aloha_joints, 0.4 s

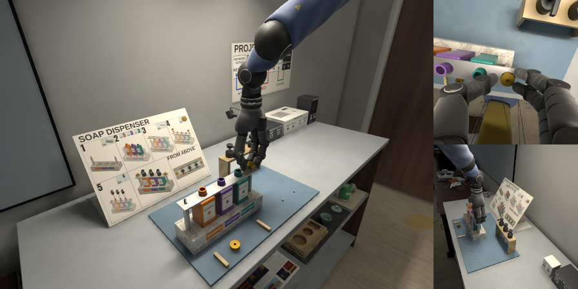R joints 140 -2 -132 110 -35 35 -84, 639 135 991, 0 0 -100, 24 -97 0, 27, tips 0 -25 176, 15 24 178, -15 24 178. Torso joints 584. Base. Camera 165 552 1341, 77 -48 -42, -54 -84 -3
[2.441, -0.035, -2.296, 1.912, -0.605, 0.606, -1.459, 0.17, 0.000, -0.025, 0.176, 0.015, 0.024, 0.178, -0.015, 0.024, 0.178, 0.584, 0.000, 0.000, 0.000]

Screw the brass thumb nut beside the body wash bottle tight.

[2.504, -0.092, -2.383, 1.927, -0.460, 0.620, -2.219, 0.14, 0.000, -0.021, 0.176, 0.015, 0.020, 0.178, -0.015, 0.020, 0.178, 0.583, 0.000, 0.000, 0.000]
